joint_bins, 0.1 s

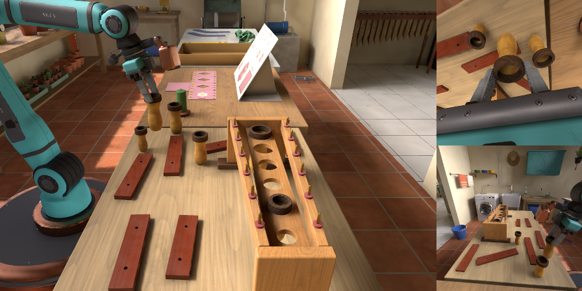R joints 14 -26 121 1 67 -2, 448 -95 165, 30 -6 -95, 22 98 1, 51. Camera 582 -1049 506, 7 87 -48, 100 -8 0

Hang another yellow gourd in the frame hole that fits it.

132 134 119 127 130 129 96
